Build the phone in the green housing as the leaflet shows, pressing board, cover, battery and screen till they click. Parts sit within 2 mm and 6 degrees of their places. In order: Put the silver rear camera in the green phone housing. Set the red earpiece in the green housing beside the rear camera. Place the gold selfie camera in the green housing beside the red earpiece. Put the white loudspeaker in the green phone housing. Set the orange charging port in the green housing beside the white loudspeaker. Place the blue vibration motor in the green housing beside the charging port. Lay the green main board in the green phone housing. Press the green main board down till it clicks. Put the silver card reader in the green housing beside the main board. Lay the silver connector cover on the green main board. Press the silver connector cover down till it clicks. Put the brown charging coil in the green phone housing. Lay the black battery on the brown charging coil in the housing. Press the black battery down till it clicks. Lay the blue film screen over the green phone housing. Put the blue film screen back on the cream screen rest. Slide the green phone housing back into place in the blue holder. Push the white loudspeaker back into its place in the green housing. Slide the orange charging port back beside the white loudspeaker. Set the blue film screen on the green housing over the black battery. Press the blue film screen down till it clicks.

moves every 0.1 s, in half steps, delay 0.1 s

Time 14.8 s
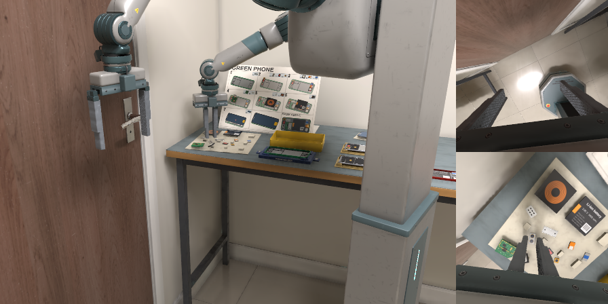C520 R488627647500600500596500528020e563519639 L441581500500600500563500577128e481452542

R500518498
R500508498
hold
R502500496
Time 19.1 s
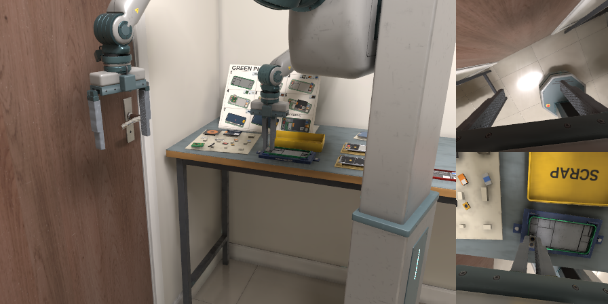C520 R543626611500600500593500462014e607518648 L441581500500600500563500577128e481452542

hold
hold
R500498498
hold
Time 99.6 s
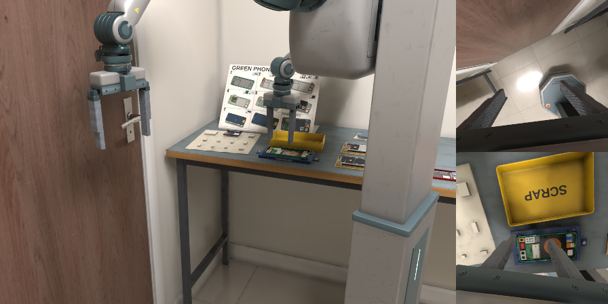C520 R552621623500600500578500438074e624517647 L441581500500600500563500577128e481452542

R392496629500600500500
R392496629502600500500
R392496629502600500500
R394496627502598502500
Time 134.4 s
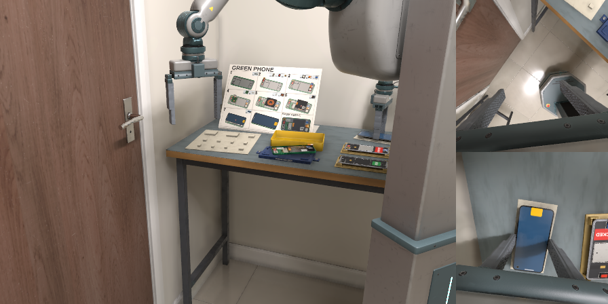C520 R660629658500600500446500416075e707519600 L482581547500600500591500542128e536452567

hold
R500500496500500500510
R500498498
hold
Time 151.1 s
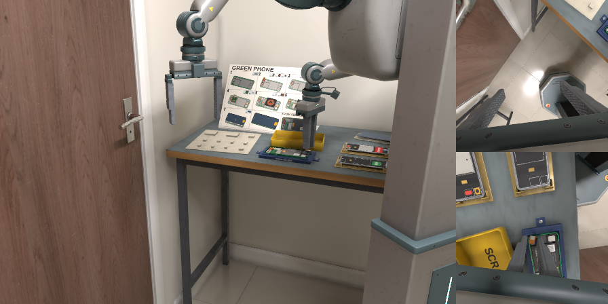C520 R579625610500600500436500423022e661536610 L482581547500600500591500542128e536452567

R500514498
R500508496
hold
hold
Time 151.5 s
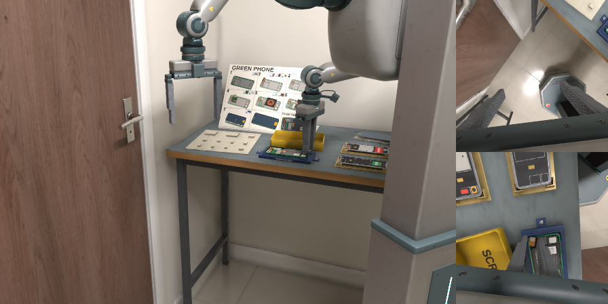C520 R578627610500600500437500423022e660538609 L482581547500600500591500542128e536452567

R500498498
R500498498500500500488
hold
hold
hold
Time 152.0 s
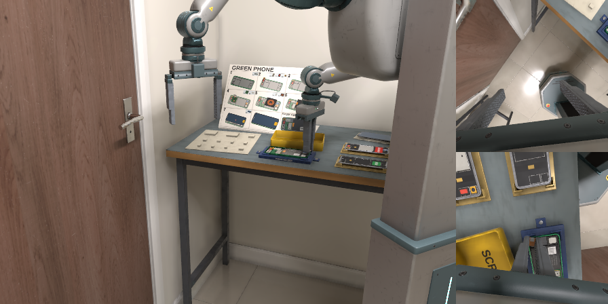C520 R578628610500600500437500423013e660538609 L482581547500600500591500542128e536452567

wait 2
R498490494500492500500
R493486486500484500500
R484486477500468500500
R480492467500456500500
R480500467500456500500
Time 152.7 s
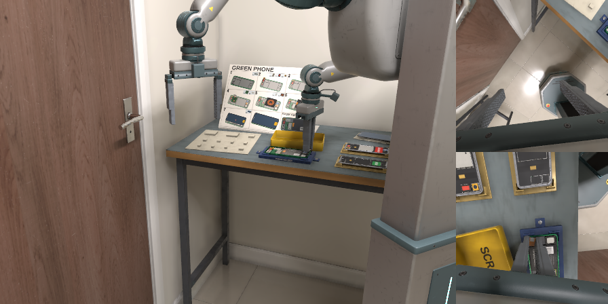C520 R577626609500600500442500418013e660537610 L482581547500600500591500542128e536452567

R482506473500464500500
R489506483500478500500
R495504490500488500500
hold
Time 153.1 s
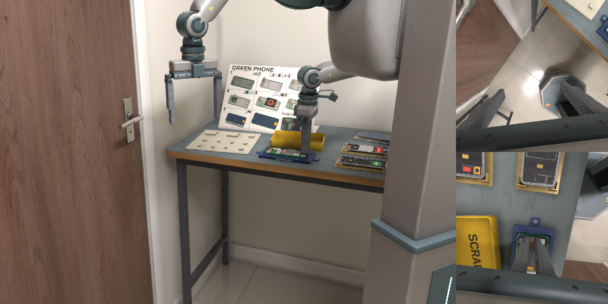C520 R575627604500600500461500408013e656537610 L482581547500600500591500542128e536452567

hold
hold
R500500498
R500502498
hold
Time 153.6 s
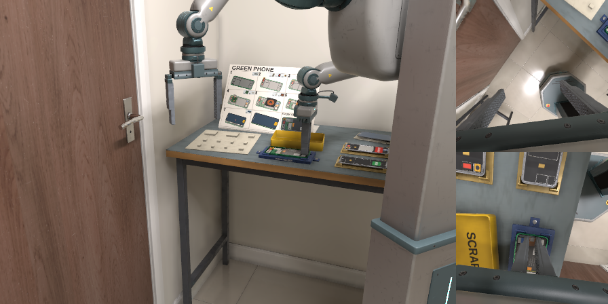C520 R575627604500600500463500407013e656537610 L482581547500600500591500542128e536452567

hold
hold
R500498498500500500510
R500498498500500500508
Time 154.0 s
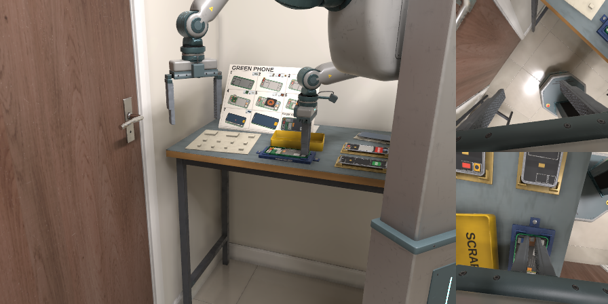C520 R575628604500600500463500407013e656537610 L482581547500600500591500542128e536452567

hold
hold
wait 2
R506478504
R519458511
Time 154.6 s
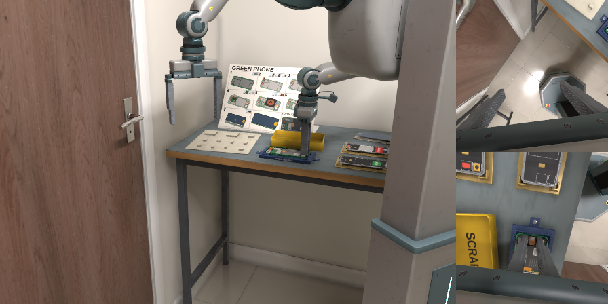C520 R575628604500600500463500407021e656537610 L482581547500600500591500542128e536452567

R548444529502502500500
R581444549500504500540
R617460569500508500540e609448505
R638474583500510500540
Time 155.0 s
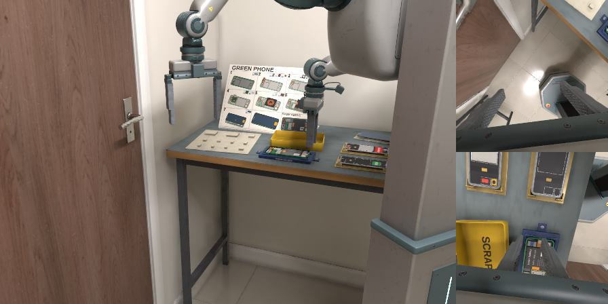C520 R583620610500600500462500408057e663533611 L481581547500600500591500542128e536452567

R650486588500510500523
R652494592500510500500
R654496594500510500500
R654498594500510500500
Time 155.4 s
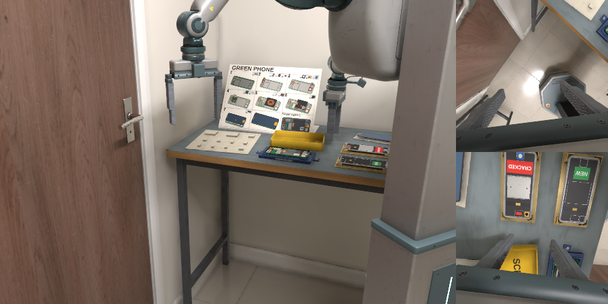C520 R603618623500600500457500410084e683525610 L482581547500600500591500542128e536452567

R654498594500510498500
R654498594502512498500e578462471
R654498592502512498500
R652498592502512500500
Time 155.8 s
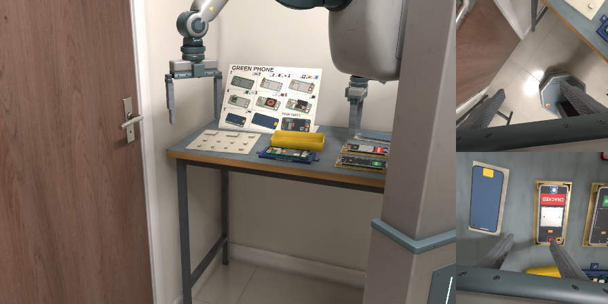C520 R631618640500600500451500413084e700519605 L482581547500600500591500542128e536452567

R644506587
R629518578502506500500
R598532558
R569540540502504498500
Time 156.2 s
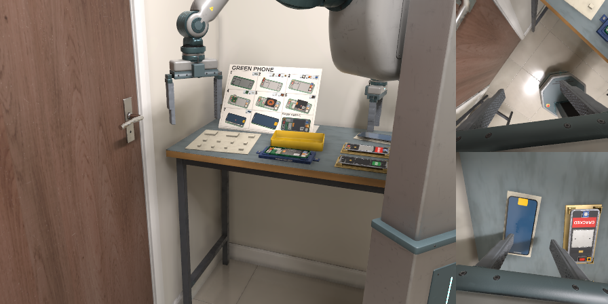C520 R653620654500600500447499415084e708515601 L482581547500600500591500542128e536452567

R535532522
R517518509
hold
hold
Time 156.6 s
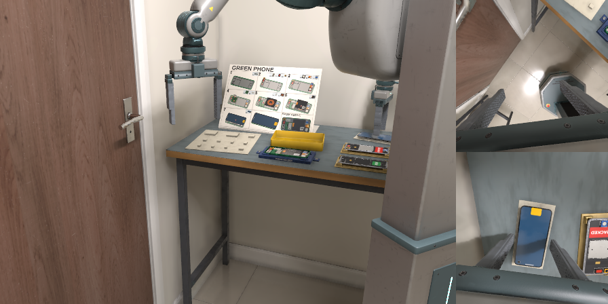C520 R660625659500600500446500416084e708517600 L482581547500600500591500542128e536452567

hold
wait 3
R496496496
hold
hold
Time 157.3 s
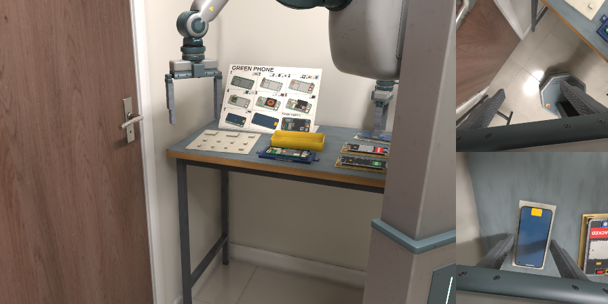C520 R660625659500600500446500416084e708518600 L482581547500600500591500542128e536452567

hold
R498510498
R500524498
R500528496
